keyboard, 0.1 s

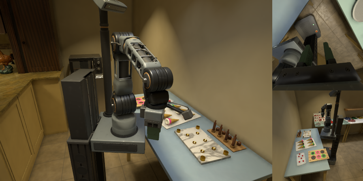R 65 328 445, 0 100 0, -26 0 -96, 34. Base. Camera 1522, 0 37 93, 100 -1 0

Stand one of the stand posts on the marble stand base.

B 6 0 3.0
